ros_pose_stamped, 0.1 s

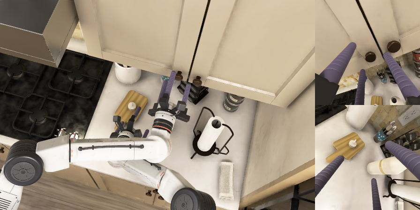R 723 -87 173, 81 -4 -59, 59 -3 81, 116. L 775 -217 528, 100 0 0, 0 -96 -26, 79. Camera 227 -258 1582, 39 7 -92, 27 -96 4
right_pose: {position: {x: 0.7227, y: -0.0870, z: 0.1734}, orientation: {x: 0.644, y: 0.616, z: 0.314, w: 0.328}}
right_gripper: {position: 0.1160}
left_pose: {position: {x: 0.7754, y: -0.2168, z: 0.5281}, orientation: {x: -0.701, y: 0.093, z: -0.701, w: 0.094}}
left_gripper: {position: 0.0793}

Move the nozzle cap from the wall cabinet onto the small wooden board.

right_pose: {position: {x: 0.7224, y: -0.0867, z: 0.1738}, orientation: {x: 0.644, y: 0.616, z: 0.313, w: 0.328}}
left_pose: {position: {x: 0.7508, y: -0.1897, z: 0.5404}, orientation: {x: -0.701, y: 0.092, z: -0.700, w: 0.095}}
left_gripper: {position: 0.0984}
